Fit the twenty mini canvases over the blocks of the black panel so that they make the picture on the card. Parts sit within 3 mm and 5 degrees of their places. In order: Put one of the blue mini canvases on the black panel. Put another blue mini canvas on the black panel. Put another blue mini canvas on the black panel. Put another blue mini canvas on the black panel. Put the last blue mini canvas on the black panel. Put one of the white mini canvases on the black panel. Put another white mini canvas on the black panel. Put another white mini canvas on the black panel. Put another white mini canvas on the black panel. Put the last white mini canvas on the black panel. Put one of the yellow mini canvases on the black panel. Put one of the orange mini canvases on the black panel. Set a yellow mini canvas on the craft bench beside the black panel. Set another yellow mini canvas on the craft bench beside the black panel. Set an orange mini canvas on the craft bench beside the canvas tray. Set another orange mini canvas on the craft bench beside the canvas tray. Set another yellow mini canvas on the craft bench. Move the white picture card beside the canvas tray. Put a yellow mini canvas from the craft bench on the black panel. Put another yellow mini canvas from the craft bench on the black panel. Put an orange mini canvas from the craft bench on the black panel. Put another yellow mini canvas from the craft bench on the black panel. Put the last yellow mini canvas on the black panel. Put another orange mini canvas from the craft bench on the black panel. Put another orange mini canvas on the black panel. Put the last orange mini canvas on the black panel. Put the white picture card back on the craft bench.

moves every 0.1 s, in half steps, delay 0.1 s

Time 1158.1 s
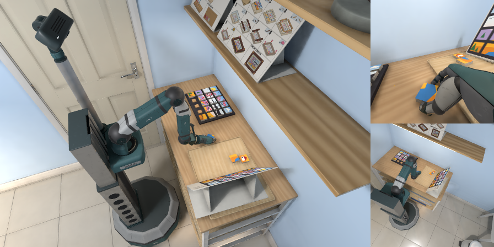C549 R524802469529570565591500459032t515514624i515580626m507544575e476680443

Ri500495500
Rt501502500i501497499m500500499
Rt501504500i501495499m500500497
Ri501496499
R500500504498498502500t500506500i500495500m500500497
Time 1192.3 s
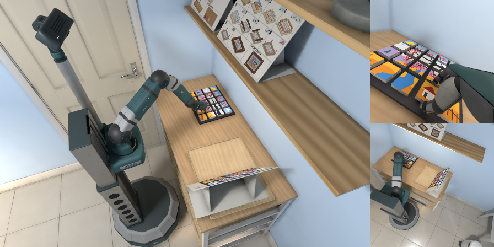C549 R511797530485594529595505532030t515515625i515576625m506544567e457673468

R498506502
R496508500504500496500t499505499m500501499
R498508500505500494500
R498506500504500496500
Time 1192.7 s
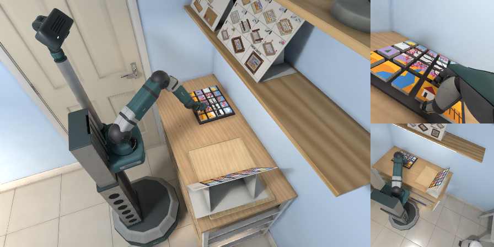C549 R510798530487594531595503532030t515515625i515576625m506544567e457674469

R498504500504500496500
hold
R500502500
hold
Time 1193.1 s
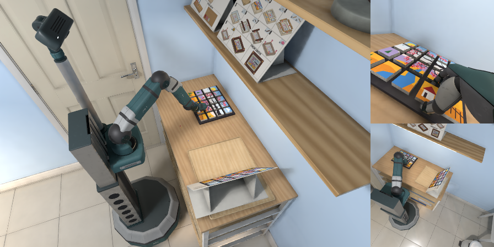C549 R510799530489594534595500532030t514515624i515576625m506545566e457675469

hold
R498502500t500503500i501497500
R496502498t501500500i500499500
R496502498t500497500i500502500
Rt500495500i500504500
R501500492i500503500
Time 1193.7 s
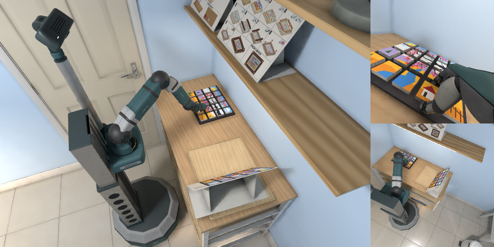C549 R510799530489594534595500532032t515515624i515578626m506545566e457675469

R503496484500502500500
R509486471500506500500t499497500
R514470459500508500500t499500500
R516444457500508500500t500501500
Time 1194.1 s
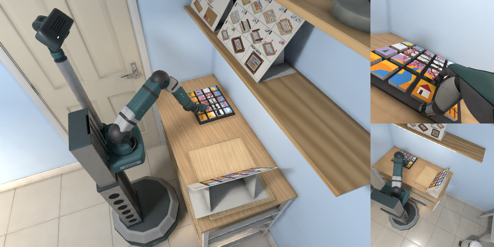C549 R511797526490594534596500529037t514510624i515581626m506545566e457673467

R512420461498506500500i500501500m500499504
R504404458494500499500m500499505
R495398449488494497500t501501500m500500506
R485396422480486494500m500500504
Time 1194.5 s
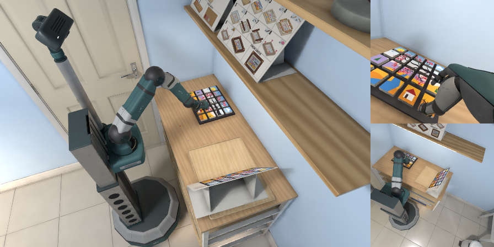C549 R512780517491594532596500527036t514511624i515581626m506543570e453661459

R478396395473480491500m500500503
R471396379467474489500
R469402377467472487500
R476422395471476489500m500500501
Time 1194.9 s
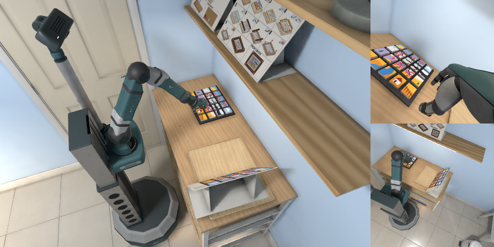C549 R508759495495599513591499541036t515512624i515582626m506544574e440644443

R483446422479482492500
R492470457486490497500
R498490482494496499500
hold
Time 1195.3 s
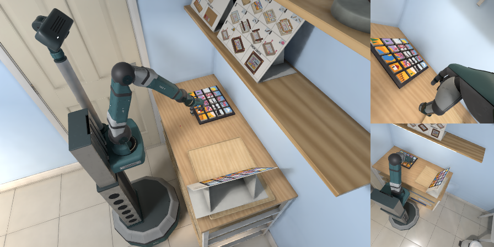C549 R504749481500600500586500550036t515512624i515582626m506544574e427636432

R502500498
hold
hold
hold
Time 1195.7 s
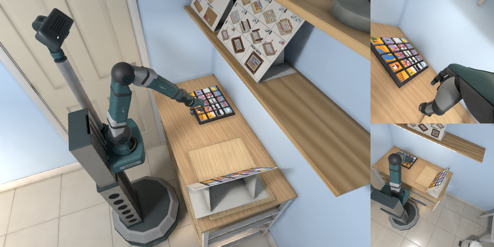C549 R505749481500600500586500550036t515512624i515582626m506544574e427635431

Rt500497501i501504501m500500504
Rt500490501i502512501m499503521
Rt500482500i505516500m498525542
Rt500480499i506519498m498548545
Rt500485498m499558530
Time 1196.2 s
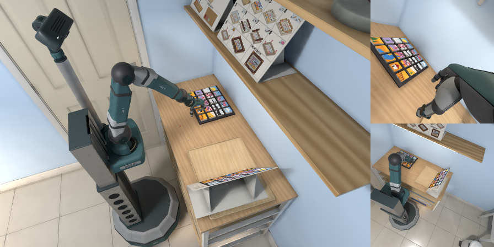C549 R505749481500600500586500550060t515500625i518595626m505553606e427635431

hold
Rm500522500
hold
R502498496t500510501i500495501m500495499
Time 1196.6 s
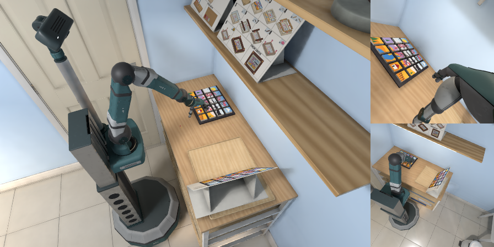C549 R505749481500600500586500550096t515488623i521605624m504605625e427635431

R508482481500508502500t500511501i500488501m500488500
R514460459501516506500t500515501i500486501m500487501
R527424424503532514500t500512500i500489500m500487500
R538396393504544520500t500512500i500489500m500488500
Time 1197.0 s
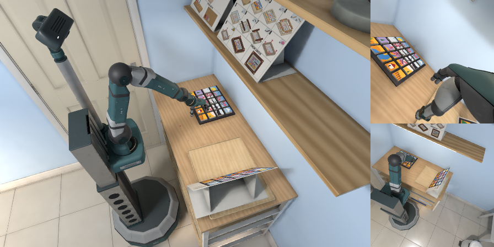C549 R506744476497600501590502544077t515501624i521592626m504594625e425634429

R546382372504554522500t500513500i500489500m500488500
R549384362506558523500t500513500i500489500m500488500
R550394356506558523500t500511500i500489500m500488500
R550408354506558523500t500501500i500498500m500499500
